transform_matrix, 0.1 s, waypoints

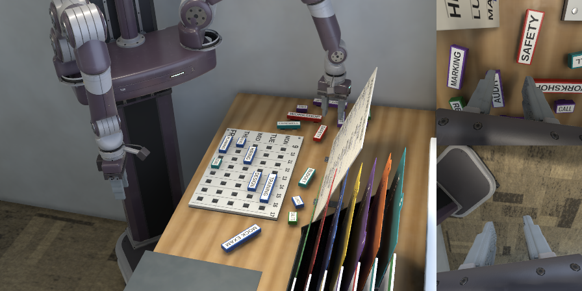R 317 -187 78, 0 0 -100, 90 -43 0, 42. L 257 547 48, 0 -1 -100, -79 -62 1, 42. Base. Camera 1584 -374 1106, -75 29 -59, 41 91 -8
right matrix: 0.430 0.903 0.000 0.317 0.903 -0.430 0.001 -0.187 0.001 0.000 -1.000 0.078; gripper: 0.042
left matrix: 0.616 -0.787 0.001 0.257 -0.787 -0.616 -0.011 0.547 0.009 0.006 -1.000 0.048; gripper: 0.042
base: 0.000 0.000 0.000

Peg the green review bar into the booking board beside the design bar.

right matrix: 0.430 0.903 -0.001 0.317 0.903 -0.430 0.000 -0.188 -0.001 -0.001 -1.000 0.077
left matrix: 0.776 -0.631 0.001 0.254 -0.631 -0.776 0.002 0.647 0.000 -0.002 -1.000 0.047
base: 0.000 0.000 -0.001
